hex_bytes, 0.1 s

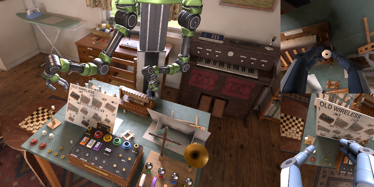R -497 774 961, 15 96 25, 99 -14 -6, 65, tips 0 -42 145, 12 40 146, -12 41 147. L 131 995 1147, -1 100 2, 71 3 -70, 13, tips 0 16 144, 12 -14 147, -12 -13 145. Base. Camera 1133, 2 64 77, 100 -3 0

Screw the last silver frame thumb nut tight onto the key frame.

80080080080080080079C8008008008008008008008008008008008007E0813919FFB800800800800800800800800800800800800
